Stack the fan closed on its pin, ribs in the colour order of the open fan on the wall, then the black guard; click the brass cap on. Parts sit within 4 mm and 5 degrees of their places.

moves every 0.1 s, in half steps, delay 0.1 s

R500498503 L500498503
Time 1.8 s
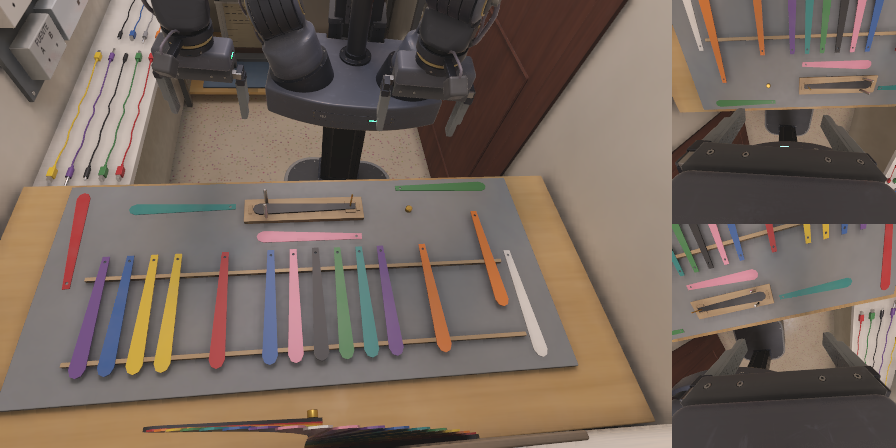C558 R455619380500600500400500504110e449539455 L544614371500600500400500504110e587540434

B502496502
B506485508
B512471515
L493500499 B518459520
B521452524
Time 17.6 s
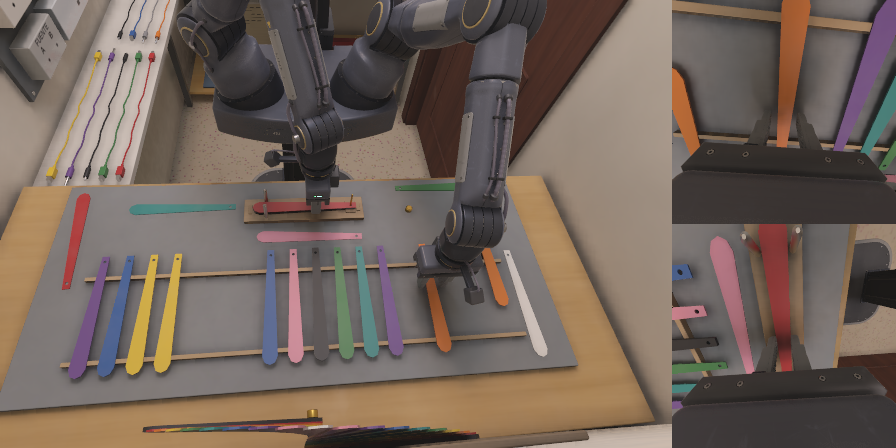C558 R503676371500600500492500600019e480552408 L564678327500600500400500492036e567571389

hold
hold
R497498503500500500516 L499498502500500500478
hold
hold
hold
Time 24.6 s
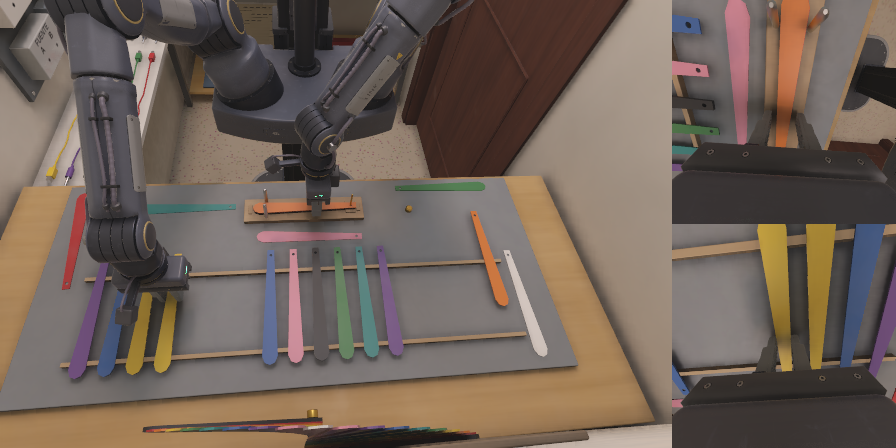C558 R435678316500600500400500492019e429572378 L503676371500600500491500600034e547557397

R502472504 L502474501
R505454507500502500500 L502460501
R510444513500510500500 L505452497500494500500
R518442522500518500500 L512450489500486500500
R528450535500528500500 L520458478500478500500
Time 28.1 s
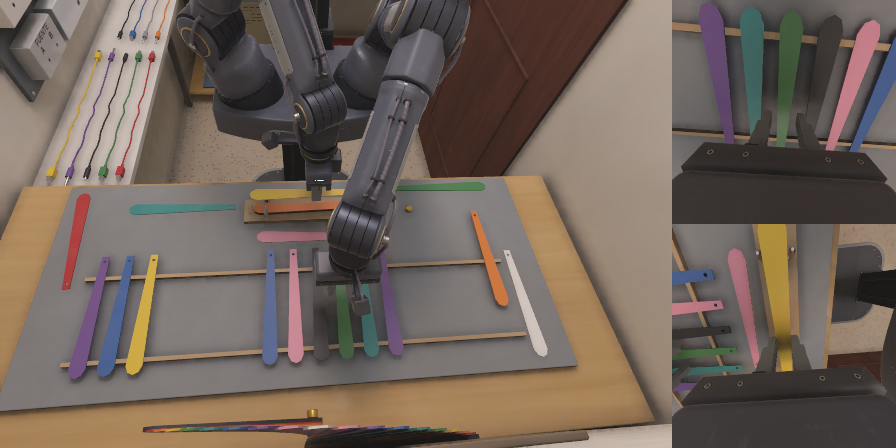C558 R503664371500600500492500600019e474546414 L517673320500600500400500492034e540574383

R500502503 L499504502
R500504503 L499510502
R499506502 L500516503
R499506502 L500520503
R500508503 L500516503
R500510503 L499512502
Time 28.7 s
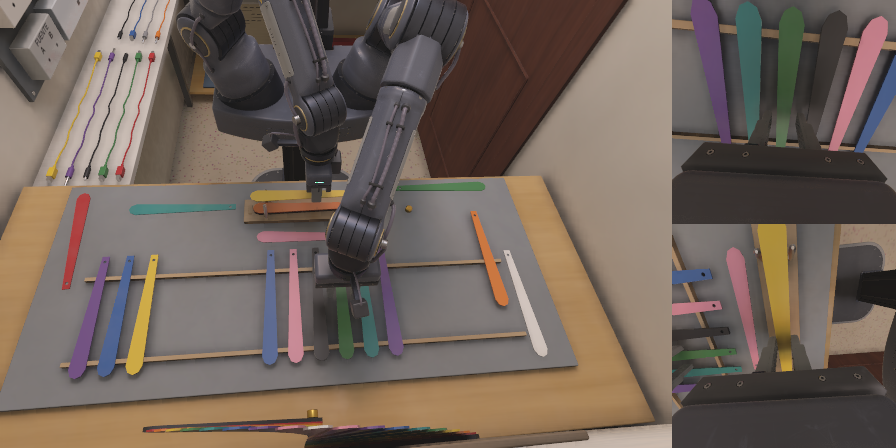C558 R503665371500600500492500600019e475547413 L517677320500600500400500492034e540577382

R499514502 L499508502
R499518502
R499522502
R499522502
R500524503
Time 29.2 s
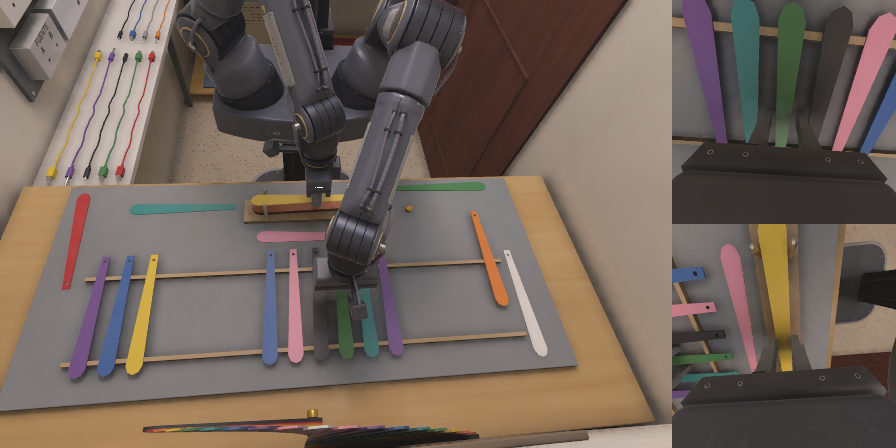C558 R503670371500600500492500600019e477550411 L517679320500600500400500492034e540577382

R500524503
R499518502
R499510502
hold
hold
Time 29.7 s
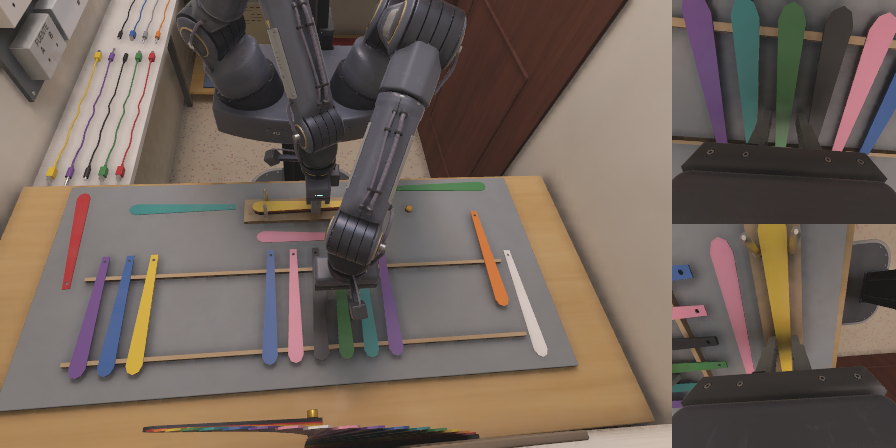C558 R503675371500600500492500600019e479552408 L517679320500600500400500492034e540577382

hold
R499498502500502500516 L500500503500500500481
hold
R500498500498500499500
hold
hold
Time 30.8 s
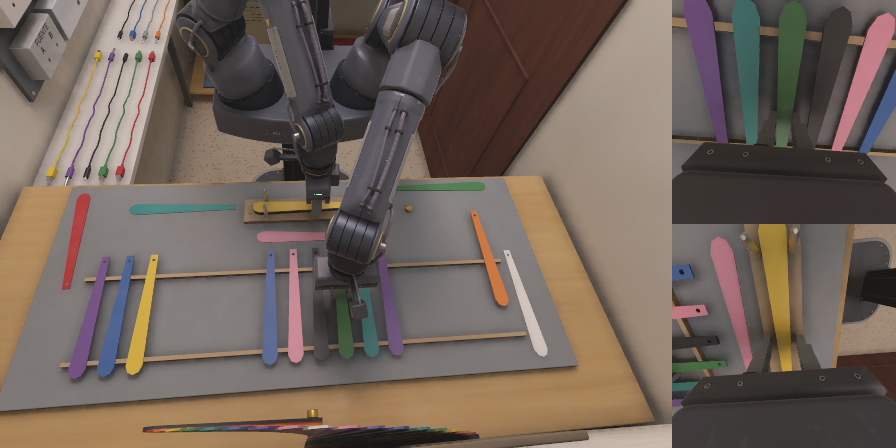C558 R503673371500600500492500600035e478550410 L517676320500600499400500493020e540575383

R490454502 L495444516501510498500
R479450501 L490440528500522500500
R460460501 L486450540500534500500
R444474499 L481466552500544500500
R427486498 L477480561500554500500e520468526
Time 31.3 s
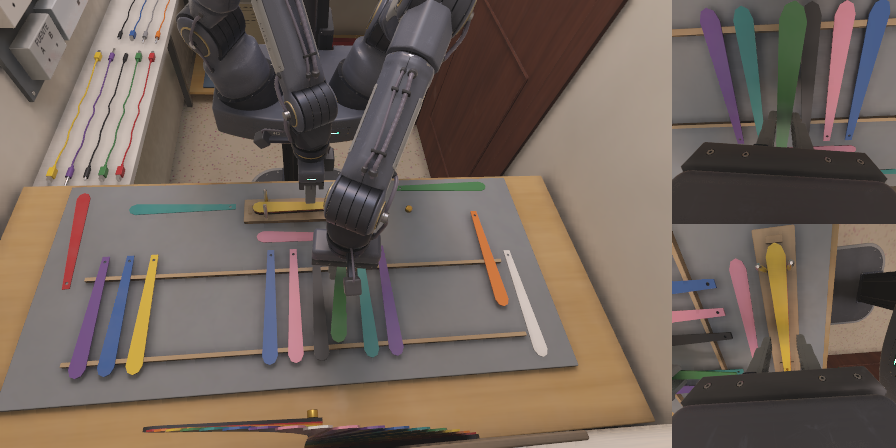C558 R496662371500600499492501600035e468544415 L515663327500600499401500513020e543564390

R413496499 L477492566501558498500e521474522
R400500499 L477498569501560498500e515476523
R398500500 L475500570500560500500
R394498497 L475500570500560500500
R393498499 L476498571500560500500
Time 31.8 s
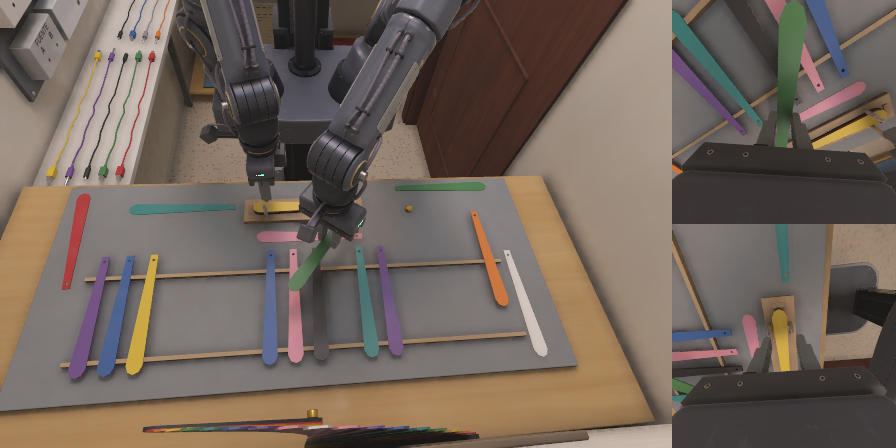C558 R471661370501600500492500600035e452540415 L509662345500600499423501564020e547557397

R396500498 L476498571500560500500
R399504498 L476498568500560500500
R408512500 L477500566503558500500
R420524500 L479500560501552498500
R436536500 L484502551500544500500
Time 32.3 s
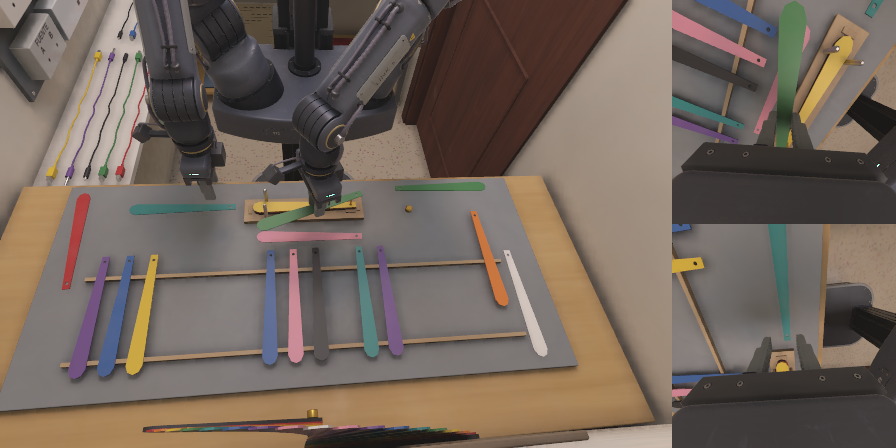C558 R444663370501600500492500600035e438541414 L502662363500600500469500595020e549553402

R453544501 L487504538500532500500
R473540501 L493506525500520500500
R486528501 L496508515502510501500
R497512500500498500500 L501506506502504501500
R502504501
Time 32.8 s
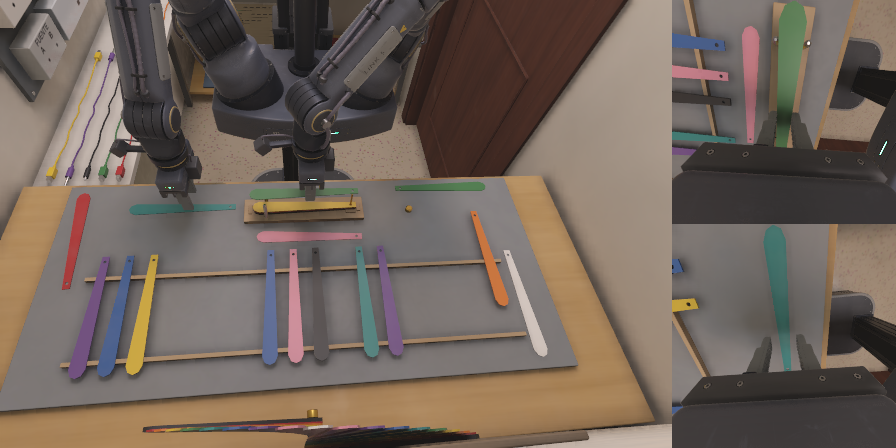C558 R434673369501600500492500600035e436545406 L500664370500600500492500600020e549553402

hold
hold
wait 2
R500504503 L500502503
R500512503 L500504503
R500522503 L500506503498502499500
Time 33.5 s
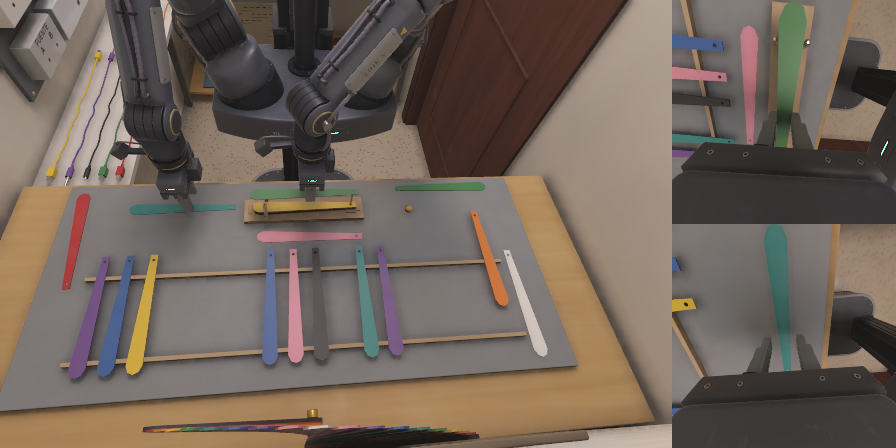C558 R434674369501600500492500600035e436546404 L500664371500600500492500600020e549553402

R502526501 L502506501
R502522501 L502508501500500500500
R502516501499500502500 L500510503
R500510503 L500518503
R500504503 L500526503
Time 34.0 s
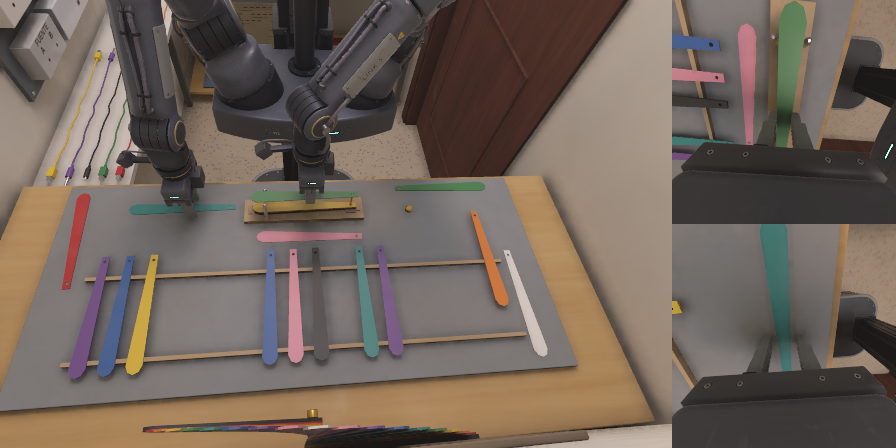C558 R435680369500600500492500600035e437549399 L500667370500600500492500600020e548555400

L499530502
L502532501
L502522501
L500514503
hold
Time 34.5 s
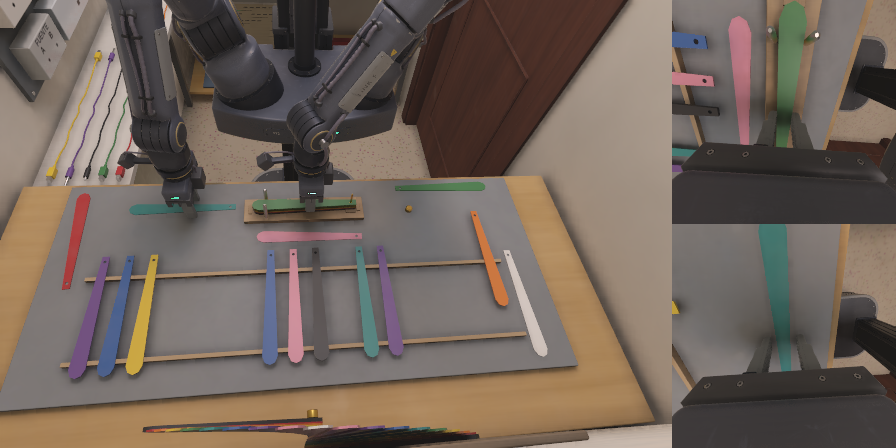C558 R434681369500600500492500600035e437549399 L500675370500600500492500600020e545558397

hold
hold
R500500500500500500479 L502498501500500500515
hold
hold
hold
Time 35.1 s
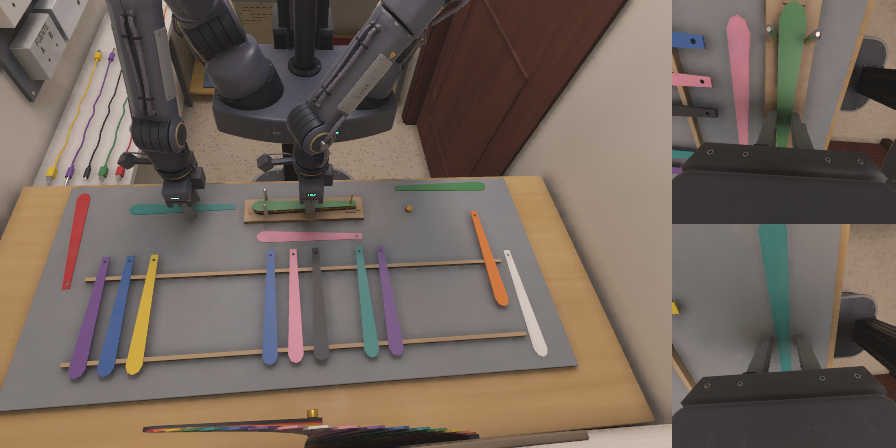C558 R434681369500600500492500600035e437549399 L500675370500600500492500600020e545558396

hold
hold
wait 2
R502496501500500500493 L500496503
R502490501500500500504 L500488503
R503476503 L502472501
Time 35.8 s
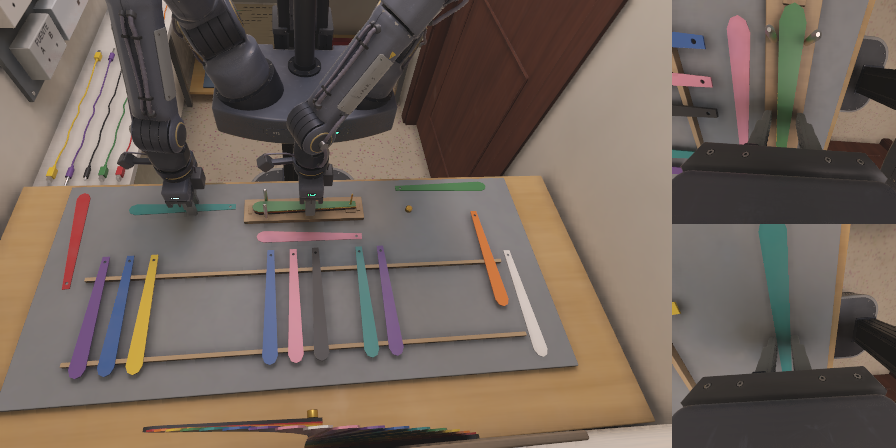C558 R434680369500600500492500600019e437549400 L500674370500600500492500600035e545557397

R505460504 L502456501
R512444504 L503446497500494500500
R523436503 L507444488500486500500
R537440502e503476551 L510454478500478500500
R550452502 L515468469500470500500
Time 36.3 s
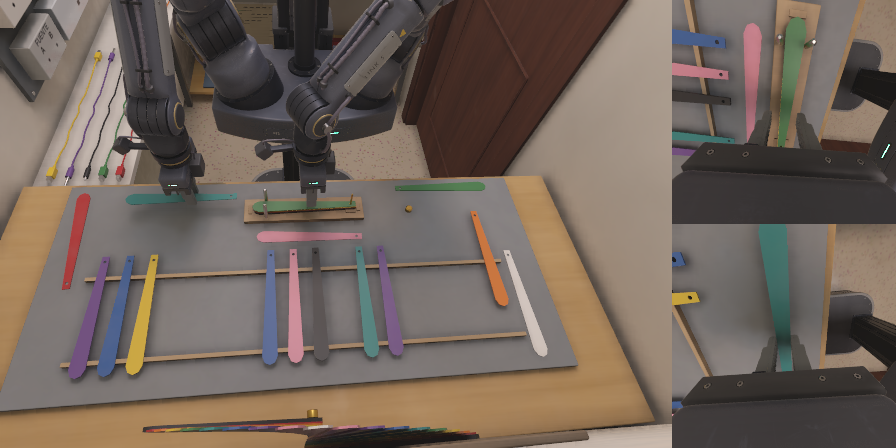C558 R438667369500600500492500600019e438541413 L501662368500600500485500599035e550552403

R562468503 L518482458500460500500
R576484505 L522492451500452500500
R586494505 L524500448500448500500
R590496503 L524500445499446502500
R593498503 L525498443499446502500
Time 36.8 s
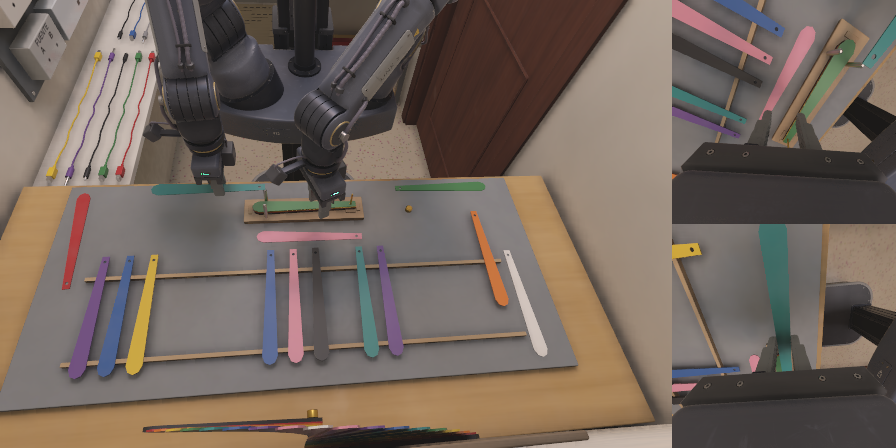C558 R458661370500600500492500600019e448540416 L506659355500600500446500584035e549554401

R594500504 L524498445500448500500
R591500504 L524500445498448499500
R591498504 L524500445498446499500
R589498505 L524498445500446500500
R584498504 L524498445500446500500
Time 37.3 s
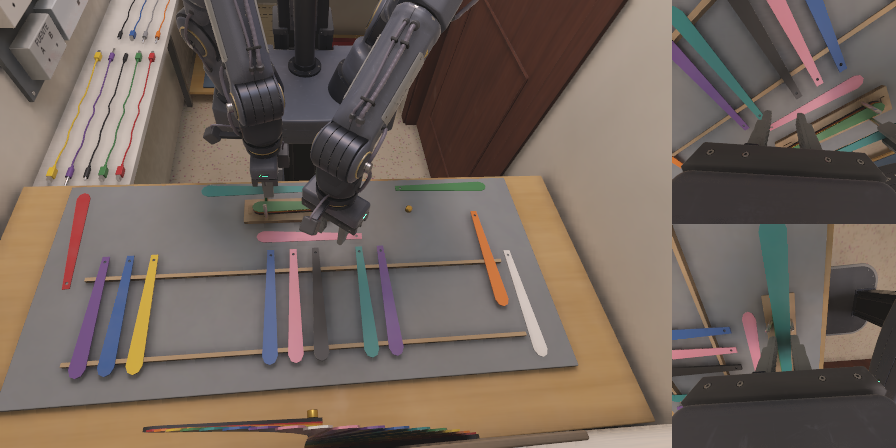C558 R483661370500600500492500600019e463542415 L512659339500600500412500547035e547559396

R574500503 L524498445500448500500
R562500503 L522498451500452500500
R549500503 L518498455497456500500
R534504502 L513498464497466500500
R523508503 L511500473500474500500
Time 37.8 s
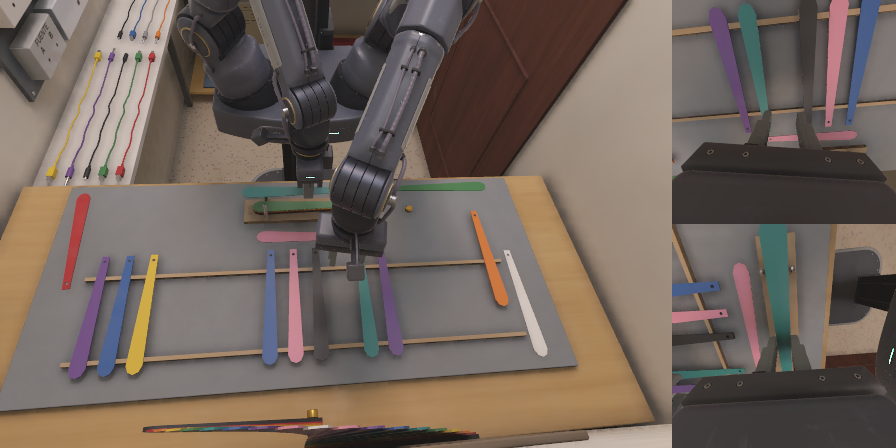C558 R501662370500600500492500600019e473545415 L518659325500600500400500503035e544565390

R509508502 L507500485500484500500
R502506501 L503498493498492499500
hold
hold
L500498503500500500500
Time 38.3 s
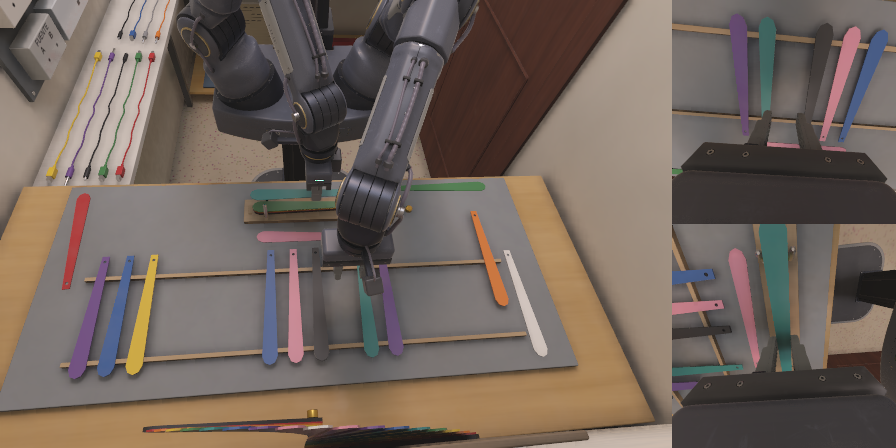C558 R503663371500600500492500600019e474546415 L520659322500600500400500492035e543566389

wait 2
R500502503 L499500502
R500504503
R499506502
R499508502
R499508502
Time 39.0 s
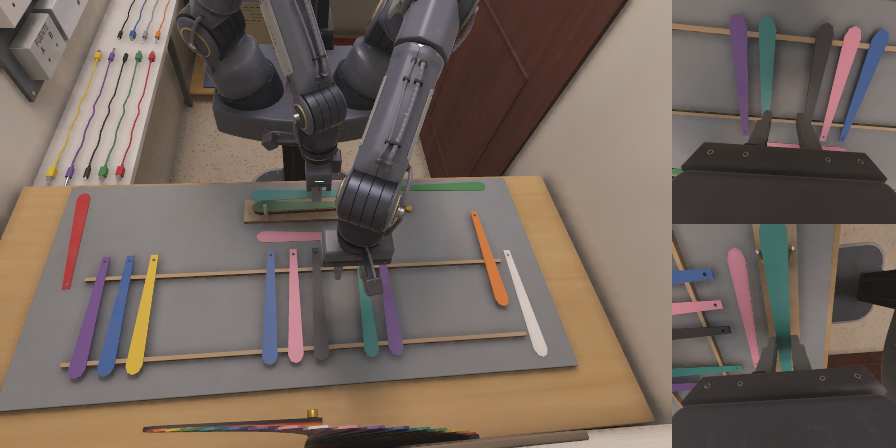C558 R503665371500600500492500600019e475547414 L520659322500600500400500492035e543566389

R499514502
R500522503
R500528503
R499532502
R499526502
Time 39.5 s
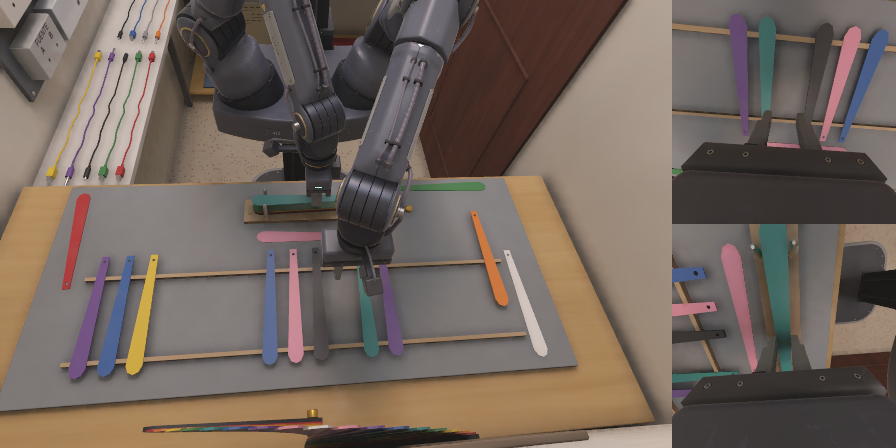C558 R503671371500600500492500600019e478550411 L520659322500600500400500492035e543566389

R499518502
R499508502
hold
R499500502
hold
hold
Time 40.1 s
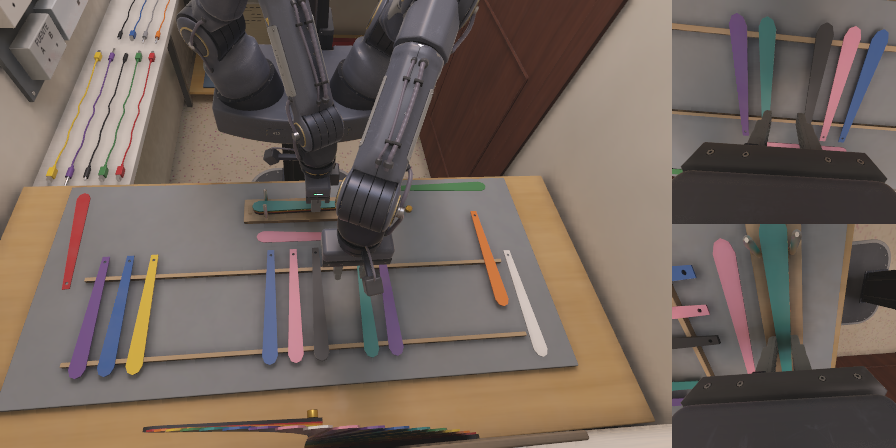C558 R503674371500600500492500600019e479551409 L520659322500600500400500492035e543566389

R500498503500500500516
hold
hold
hold
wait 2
R499494502 L499498502
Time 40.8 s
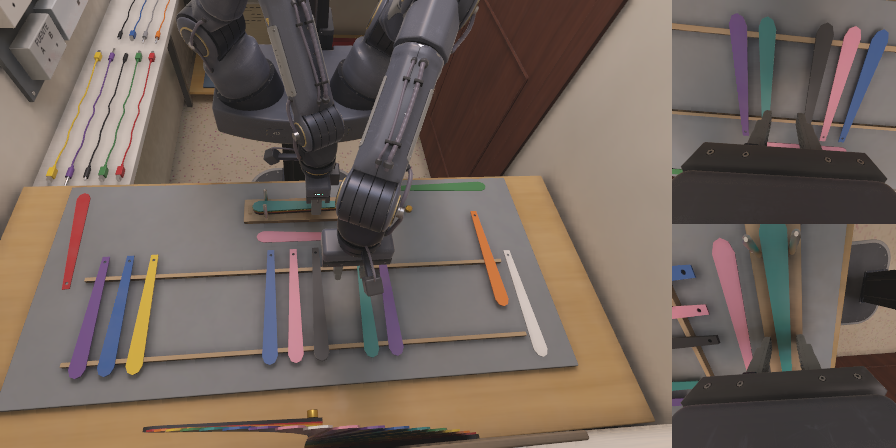C558 R503674371500600500492500600035e479551409 L520659322500600500400500492035e543566389

R499488502 L496498502
R499476502 L493498502
R497462500 L490498502
R487454494500496500500 L485498503
R470454489500490500500 L476498501
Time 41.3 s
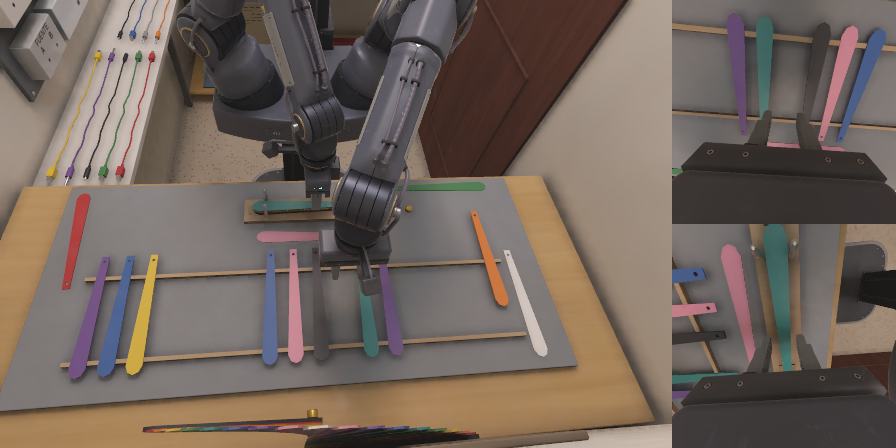C558 R501665370500600500489500599035e475548413 L517659322500600500400500492035e542566389

R451464478500482500500 L466498501
R428478468500474500500 L453500501
R409490457500468500500 L440498498
R394496450500462500500 L428498496
R388498445499458502500 L424502498
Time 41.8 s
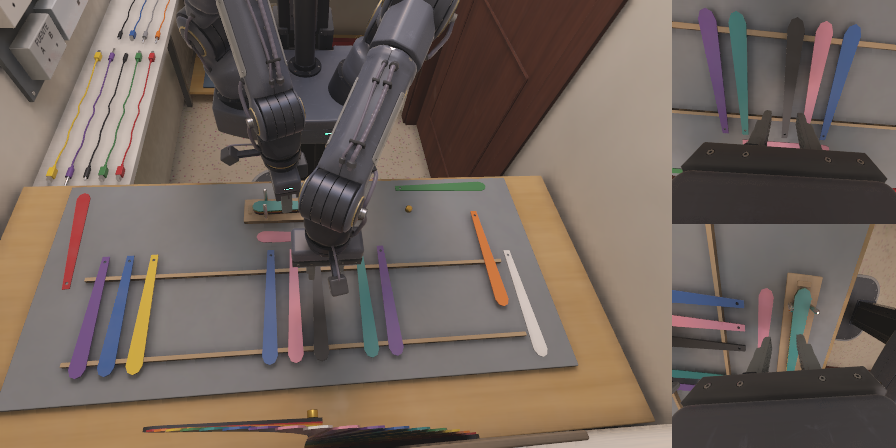C558 R480661360500600500465500594035e458545408 L504659321500600500400500492035e534570387

R389498444499456502500 L424510498
R390498445500454500500 L430522497
R393498445500454500500 L438536497
R394498443499456502500 L447544499
R397498443499456502500 L460548499
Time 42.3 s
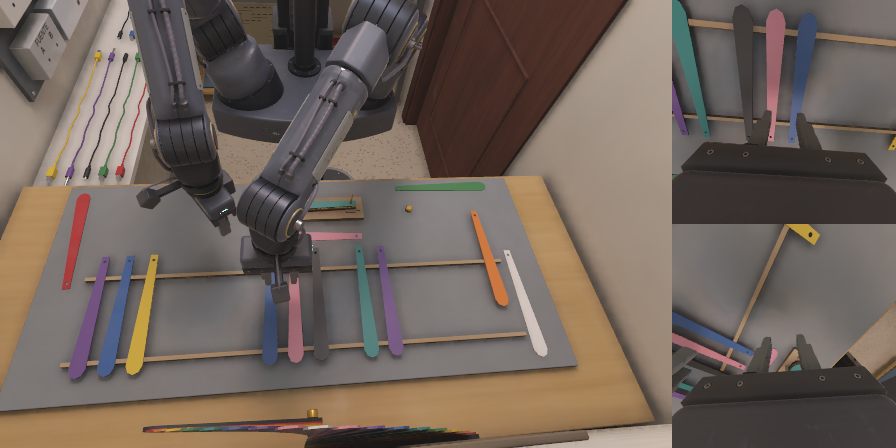C558 R447661342500600500426500568035e439548400 L484668320500600500400500492035e522579384

R400498445500454500500 L474540500
R405500446500454500500 L489526501
R407498446499454502500 L499512502
R410498446499456502500
R413500445500456500500
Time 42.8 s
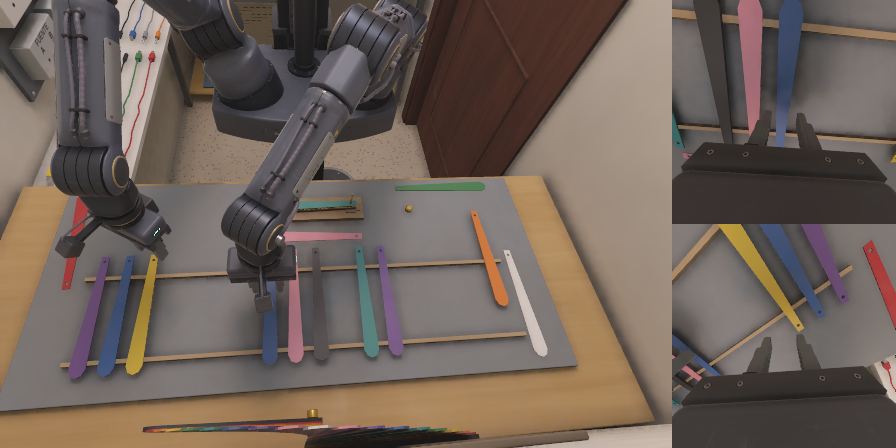C558 R421661327500600500405500531035e425556393 L482673320500600500400500492035e519584382

R415502446500456500500
R424510451497458500500
R437524457497462500500
R449536464499468502500
R463542475499478502500
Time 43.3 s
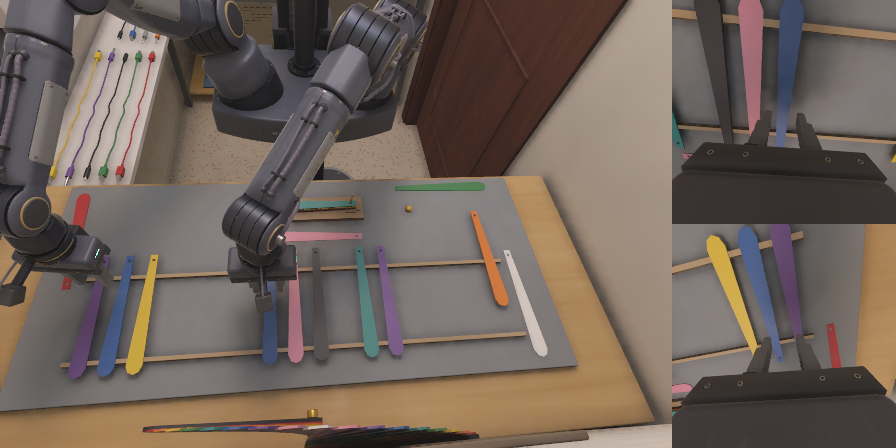C558 R403667316500600500400500498035e415570384 L482673320500600500400500492035e519584383

R479536485499486502500
R489524494
R498512499
R502504501
R502500501500500500500
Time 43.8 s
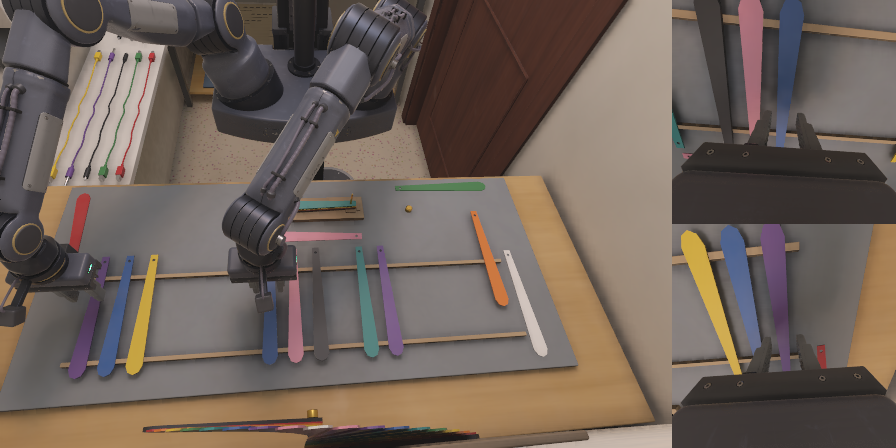C558 R400673313500600500400500492035e414576381 L482673320500600500400500492035e519584383

hold
hold
hold
R503496503
L503498503
R503496503
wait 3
L503504503
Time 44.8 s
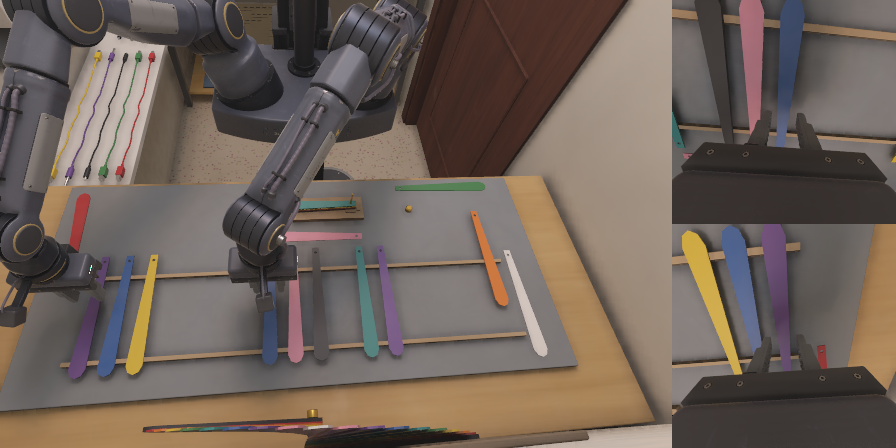C558 R400673313500600500400500492035e414576381 L482673320500600500400500492035e519584383

L503510503
L503516503
L503518503
L503516503
L500512503
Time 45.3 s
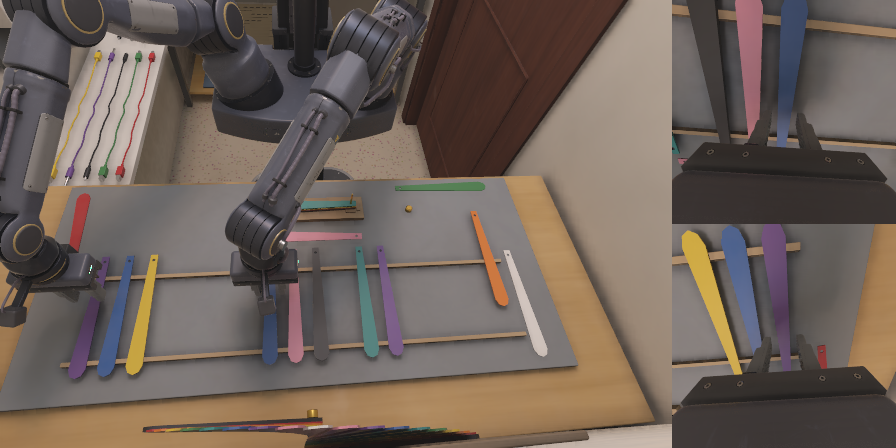C558 R400673313500600500400500492035e414576381 L482677320500600500400500492035e519586382

L500508503
L502504501
hold
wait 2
L500498503500500500479
hold
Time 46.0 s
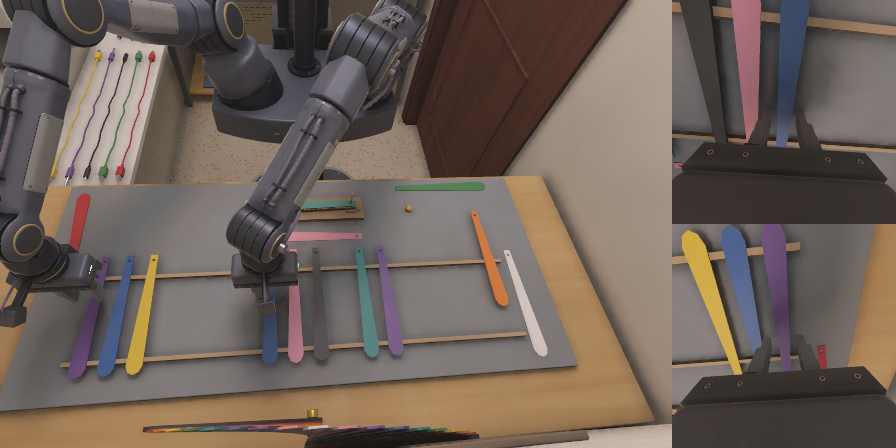C558 R400673313500600500400500492035e414576381 L482679320500600500400500492035e518587381

hold
L503498503
hold
hold
L502494501
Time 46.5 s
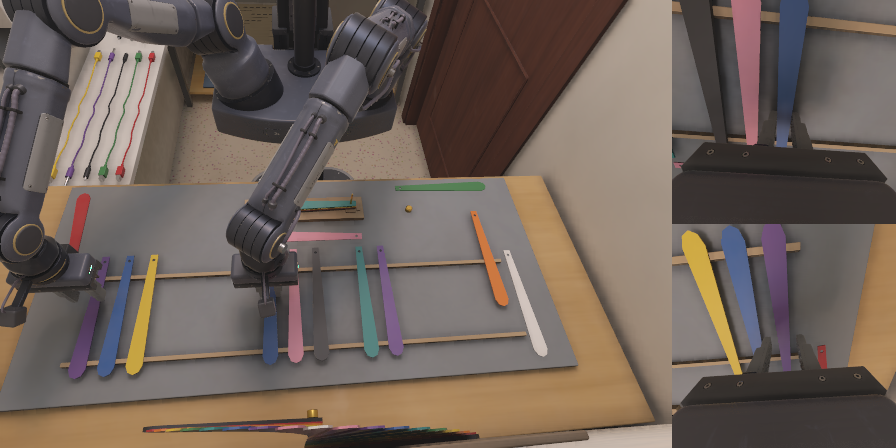C558 R400673313500600500400500492035e414576381 L482679320500600500400500492019e518587381

L500486503500500500493
L502470504499502502504
L504454508499504502500
L507444516500512500500
L511442527501522498500
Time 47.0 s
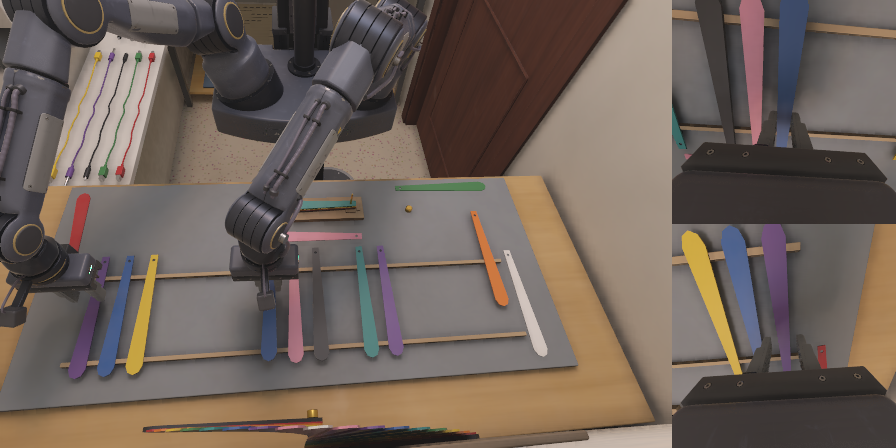C558 R400673313500600500400500492035e414576381 L482670321500600499400500496019e520580384

L517448542500534500500
L523464554500546500500
L527480563501552498500e545454521
L530492568501558498500e548458521
L530498571502560501500
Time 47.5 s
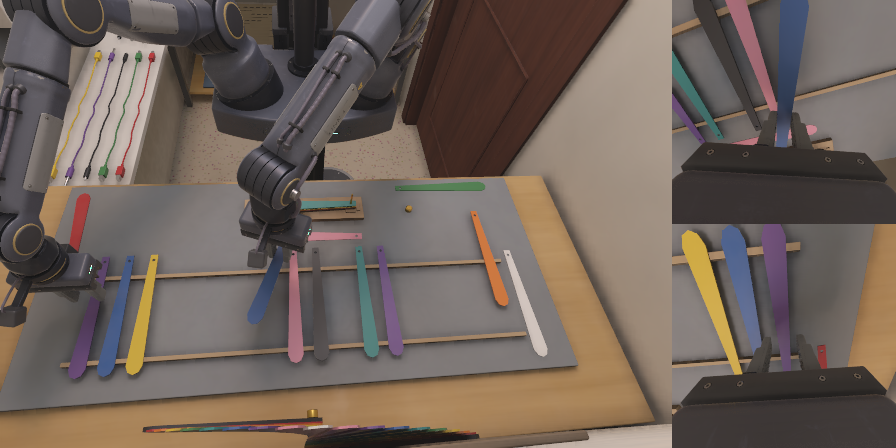C558 R400673313500600500400500492035e414576381 L489662337500600500411500545019e531566391

L527498571502560501500
L527498571500560500500
L527500571500560500500
L529500569500560500500
L529498569500560500500
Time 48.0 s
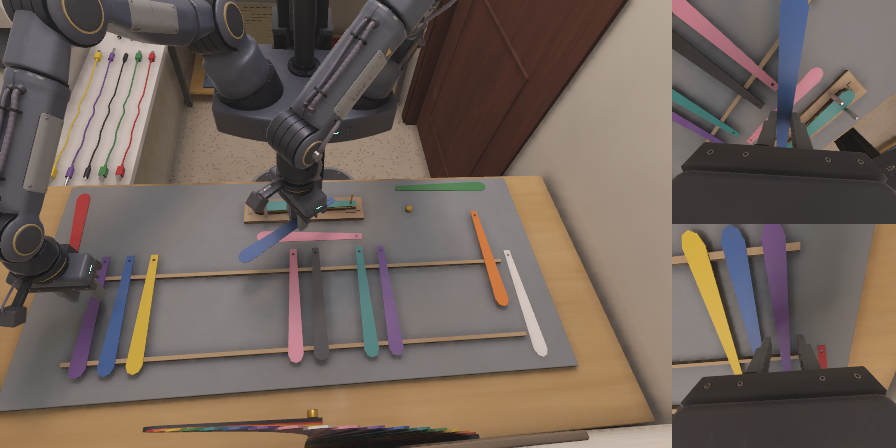C558 R400673313500600500400500492035e414576381 L496662354500600500444500583019e543556398

L527498568501558498500
L525498561501552498500
L521502550500544500500
L517506539500532500500
L511508527500520500500
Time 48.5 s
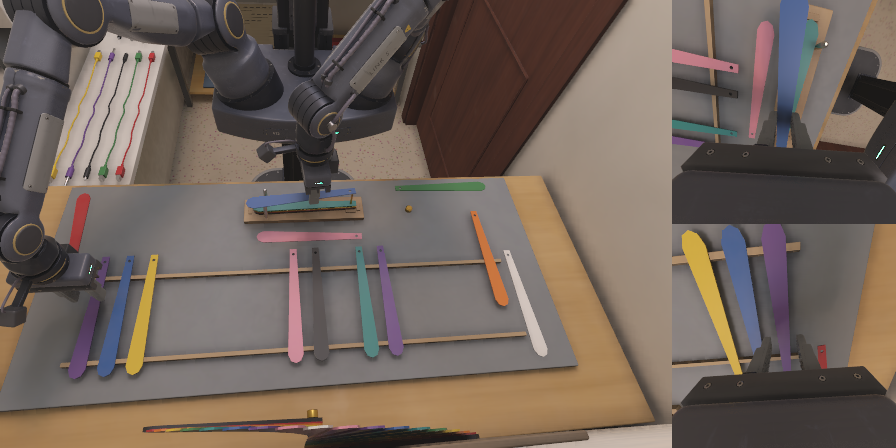C558 R400673313500600500400500492035e414576381 L502662369500600500487500599019e550552403

L506506512500510500500
L503504505
L502502504
L500500503500500500500
hold
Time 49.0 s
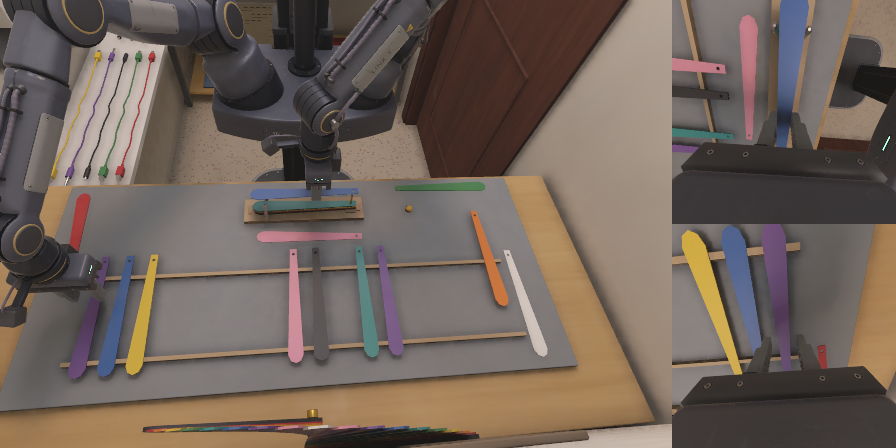C558 R400673313500600500400500492035e414576380 L503664371500600500491500600019e551552403

hold
hold
R503502503 L502502501
R503508503 L503504500500502500500
R500516503 L503506500
R500518503 L502506501
